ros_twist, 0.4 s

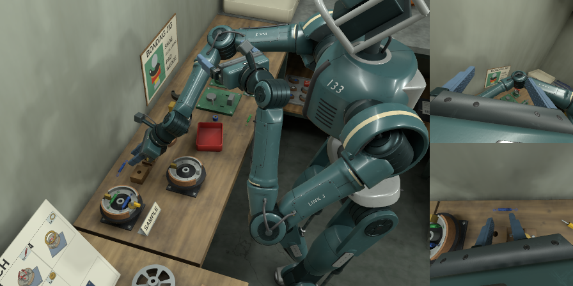R 644 -122 887, 67 -13 -73, -19 -98 0, 33. L 376 -55 1299, 40 -91 -7, -92 -40 2, 110. Base. Camera 492 860 1888, -8 -71 -70, -99 10 0

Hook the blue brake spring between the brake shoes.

right_twist: {linear: {x: 0.011, y: -0.008, z: -0.041}, angular: {x: -0.01, y: -0.03, z: -0.44}}
right_gripper: {position: 0.033}
left_twist: {linear: {x: 0.000, y: 0.000, z: 0.000}, angular: {x: 0.00, y: 0.00, z: 0.00}}
left_gripper: {position: 0.110}
cmd_vel: {linear: {x: 0.000, y: 0.000}, angular: {z: 0.000}}
